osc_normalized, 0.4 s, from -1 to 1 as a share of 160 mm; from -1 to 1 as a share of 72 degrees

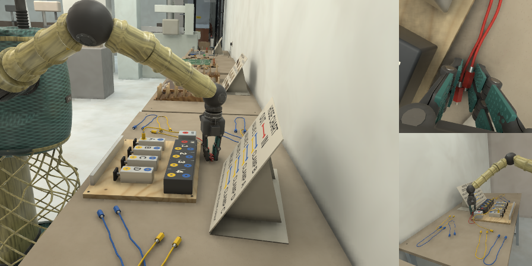R 811 -232 20, -1 5 -100, 98 19 0, 21. Base. Camera 747 -1374 501, 2 94 -33, 100 -1 3

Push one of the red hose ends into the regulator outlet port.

[-0.003, 0.000, 0.000, 0.005, 0.001, 0.001, 0.32, 0.000, 0.000, 0.000]
